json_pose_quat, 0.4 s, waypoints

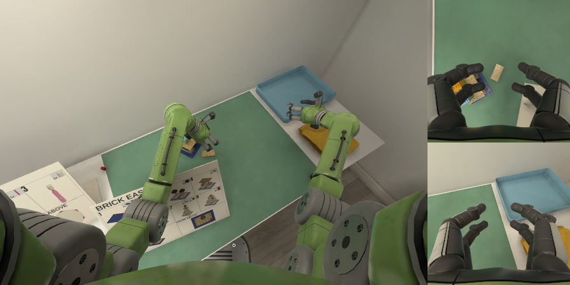R 646 -358 222, 79 21 -57, 26 -97 0, 42, tips 19 -29 147, 18 29 146, -18 29 147, -18 -29 147. L 530 19 162, 24 -37 -90, -86 -51 -1, 56, tips 18 40 141, 18 -32 132, -18 -32 132, -18 31 132. Base. Head 0 60. Camera 100 -1 869, 50 0 -87, 0 -100 0
{"right": {"position": [0.646, -0.358, 0.222], "rotation": [0.059, -0.880, -0.116, -0.458], "gripper": 0.042, "thumb": [0.019, -0.029, 0.147], "index": [0.018, 0.029, 0.146], "middle": [-0.018, 0.029, 0.147], "ring": [-0.018, -0.029, 0.147]}, "left": {"position": [0.530, 0.019, 0.162], "rotation": [0.106, 0.845, -0.484, 0.200], "gripper": 0.056, "thumb": [0.018, 0.040, 0.141], "index": [0.018, -0.032, 0.132], "middle": [-0.018, -0.032, 0.132], "ring": [-0.018, 0.031, 0.132]}, "base": [0.000, 0.000, 0.000], "head": [0.001, 1.047]}

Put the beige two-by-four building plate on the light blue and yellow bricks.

{"right": {"thumb": [0.019, -0.030, 0.147], "index": [0.018, 0.029, 0.147], "middle": [-0.018, 0.029, 0.146]}, "left": {"position": [0.520, 0.012, 0.098], "rotation": [0.059, 0.808, -0.579, 0.090], "gripper": 0.048, "thumb": [0.018, 0.035, 0.136], "index": [0.018, -0.029, 0.131], "middle": [-0.018, -0.029, 0.131], "ring": [-0.018, 0.029, 0.131]}}
